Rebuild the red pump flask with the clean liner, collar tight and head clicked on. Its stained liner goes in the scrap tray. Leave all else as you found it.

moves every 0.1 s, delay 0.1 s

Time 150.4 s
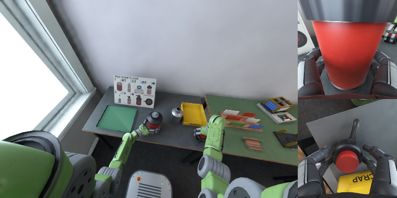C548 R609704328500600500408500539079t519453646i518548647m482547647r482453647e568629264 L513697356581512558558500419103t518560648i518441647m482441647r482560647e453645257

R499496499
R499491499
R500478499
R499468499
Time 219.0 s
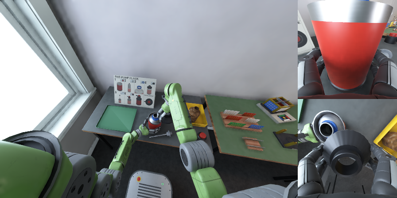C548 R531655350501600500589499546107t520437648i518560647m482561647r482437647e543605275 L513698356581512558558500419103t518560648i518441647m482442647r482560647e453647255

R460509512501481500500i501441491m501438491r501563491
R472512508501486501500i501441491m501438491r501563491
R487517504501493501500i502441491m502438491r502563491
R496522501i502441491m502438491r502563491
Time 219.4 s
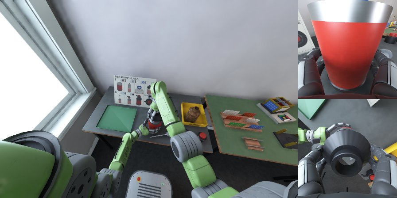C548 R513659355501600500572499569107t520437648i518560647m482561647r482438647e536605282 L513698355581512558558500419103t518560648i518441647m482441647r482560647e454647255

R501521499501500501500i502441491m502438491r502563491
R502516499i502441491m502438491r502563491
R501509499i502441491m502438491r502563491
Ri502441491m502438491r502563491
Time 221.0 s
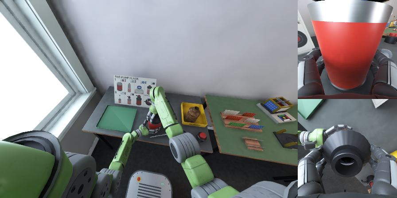C548 R513667356500600501572499570107t520437648i518560647m482561647r482438647e536609282 L513698356581512558558500419103t518560648i518441647m482441647r482560647e453647255

R501503499i503441491m503438491r503564491
R501505499i503441491m503438491r503564491
R500505499i503441491m503438491r503564491
R500504498i503441491m503438491r503564491
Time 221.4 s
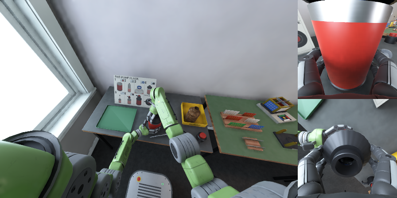C548 R514669356500600500572500570108t520437648i518560647m482562647r482438647e536609282 L513698356581512558558500419103t518560648i518441647m482441647r482560647e453647255

R500502497i503441491m503438491r503564491
Ri503441491m503438491r503564491
Ri503441491m503438491r503564491
Ri503441491m503438491r503564491
Ri503441491m503438491r503564491
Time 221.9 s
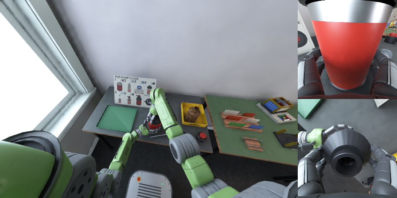C548 R513670356500600500572500570107t520437648i518560647m482562647r482438647e536610281 L513698356581512558558500419103t518560648i518441647m482441647r482560647e453647255

R500501499i503441491m503438491r503564491
R500503499i503441491m503438491r503564491
R500504499i503441491m503438491r503564491
R500504499i503441491m503438491r503564491
R501503499t497541499i503441491m503438491r503564491
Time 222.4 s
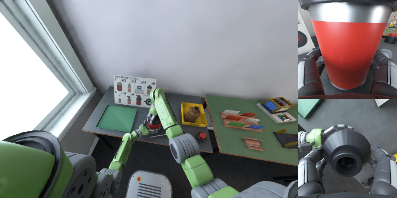C548 R513671356500600500572500570107t520437648i518560647m482562647r482438647e536611281 L513698356581512558558500419103t518560648i518441647m482441647r482560647e453647255

Ri503441491m503438491r503564491
R500500499i503441491m503438491r503564491
Rt498541499i503441491m503438491r503564491
Ri503441491m503438491r503564491
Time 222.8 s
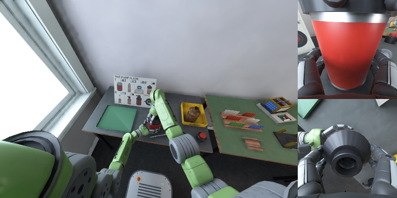C548 R513673356500600501572500570108t519437648i518560647m482562647r482438647e536611282 L513698356581512558558500419103t518560648i518441647m482441647r482560647e453647255

R501499499500503500500i503441491m503438491r503564491
R500500499500510500500i503441491m503438491r503564491
R500500499500519500500i503441491m503438491r503564491
R500499499500529500500i503441491m503438491r503564491
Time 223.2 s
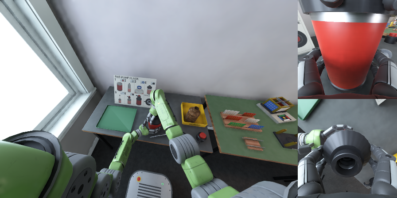C548 R513673356500600500576500566108t519437648i518560647m482562647r482438647e536611281 L513698356581512558558500419103t518560648i518441647m482442647r482560647e453647255

R500500500500539500500i503441491m503438491r503564491
R500500500500548501500i503441491m503438491r503564491
R500500499500553501500i504441491m503438491r503564491
R500500499500555500500i504441491m503437491r503564491
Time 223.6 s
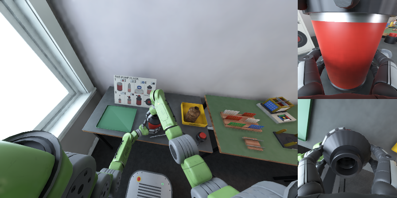C548 R513673356499600501599501510108t519437648i518560647m482562647r482438647e536614282 L513698356581512558558500419103t518560648i518441647m482441647r482560647e453647256

R500500499499556501500i504441491m503437491r503564491
R501500500500556501500i504441491m504437491r504564491
R501500500500556501500i504440491m504437491r504563491
R501500500500555501500i504440491m504437490r504564490
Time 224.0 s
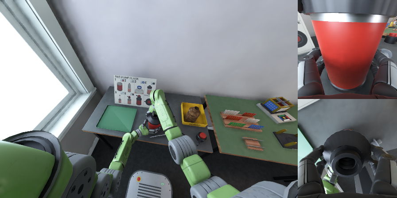C548 R513673356500600500578500437108t519437648i518561647m482562647r482438647e536617282 L513698356581512558558500419103t518560648i518441647m482441647r482560647e453647256

R501500500500555501500i504440491m504437490r504563490
R501500500500556501500i504440491m504437490r504563490
R501500500500556501500t498540499i504440491m504437491r504563491
R501500500500555500500i504440491m504437491r504563491
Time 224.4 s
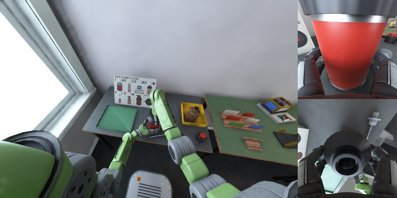C548 R513673356500600500520500402108t519437648i518561647m482562647r482438647e536619282 L513698356581512558558500419103t518560648i518441647m482441647r482560647e454647256

R501500500500555500500i504440491m504437490r504563490
R501500500501555500500i504440491m504437490r504563490
R501500500501556501500i504440491m504437490r504563490
R501500500500556501500i504440491m504437490r504563490
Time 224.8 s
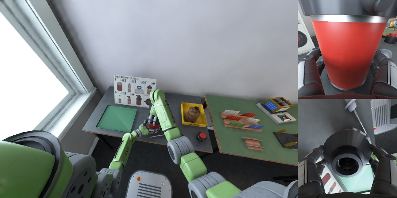C548 R513673356500600500446500416108t519437648i518561647m482562647r482438647e536622283 L513698356581512558558500419103t518560648i518441647m482441647r482560647e453647256

R502500500500555501500i504440491m504437490r504563490
R501500500500555500500i504440491m504437490r504563490
R501500500500556500500i504440491m504437490r504563490
R502500500500556500500i504440491m504437490r504563490
